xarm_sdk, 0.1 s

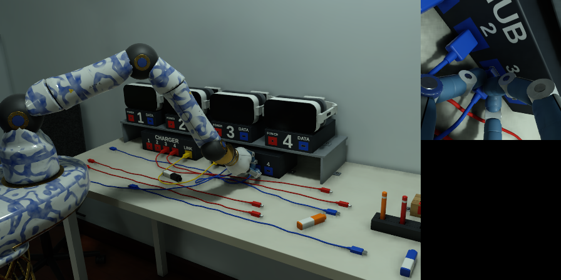R 642 -342 31, 83 -3 -56, 25 -88 41, 4, tips 0 -13 145, -1 0 138, -13 10 146. Base. Camera -526 -1036 612, 76 56 -33, 58 -81 -6
arm.set_servo_cartesian([642.4, -341.5, 30.7, 143.5, -45.9, 43.8])
arm.set_gripper_position(26)
arm.move_thumb(0.0, -13.5, 144.6)
arm.move_index(-0.6, 0.3, 137.9)
arm.move_middle(-12.6, 10.5, 145.6)
base.move(0.0, 0.0, 0.0)

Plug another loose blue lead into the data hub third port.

arm.set_servo_cartesian([648.4, -338.6, 30.5, 143.3, -46.1, 44.1])
arm.set_gripper_position(0)
arm.move_thumb(0.0, 3.3, 135.6)
arm.move_index(-7.6, -4.7, 132.9)
arm.move_middle(10.3, -5.7, 129.6)
base.move(0.0, -0.1, 0.0)
